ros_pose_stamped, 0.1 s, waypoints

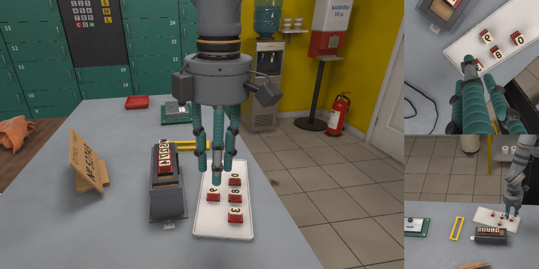R 505 -209 1005, 2 -1 -100, -14 -99 1, 38. Camera 580 158 1265, -13 -88 -45, -99 15 -2
pose: {position: {x: 0.5045, y: -0.2095, z: 1.0053}, orientation: {x: 0.997, y: -0.070, z: 0.009, w: 0.004}}
gripper: {position: 0.0384}

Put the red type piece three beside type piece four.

pose: {position: {x: 0.4761, y: -0.1912, z: 0.9699}, orientation: {x: 0.997, y: -0.074, z: 0.003, w: 0.002}}
